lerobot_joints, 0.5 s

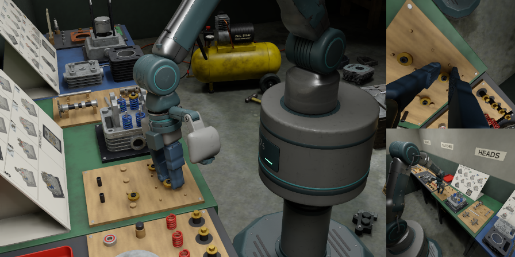R joints -25 31 103 13 46 -12, 505 268 17, -7 14 -99, -47 87 16, 23. Torso joints 52. Base. Camera 668 1071 635, -22 -83 -51, -96 27 -4
{"j1.pos": -25.4, "j2.pos": 31.2, "j3.pos": 103.0, "j4.pos": 12.5, "j5.pos": 46.4, "j6.pos": -11.5, "grip.pos": 25, "t1.pos": 52.4, "forward.pos": 0.0, "left.pos": 0.0, "turn_left.pos": 0.0}

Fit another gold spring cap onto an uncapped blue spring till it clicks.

{"j1.pos": -16.8, "j2.pos": 23.8, "j3.pos": 102.7, "j4.pos": 11.1, "j5.pos": 54.5, "j6.pos": -10.1, "grip.pos": 14, "t1.pos": 52.5, "forward.pos": 0.1, "left.pos": -0.1, "turn_left.pos": 0.0}
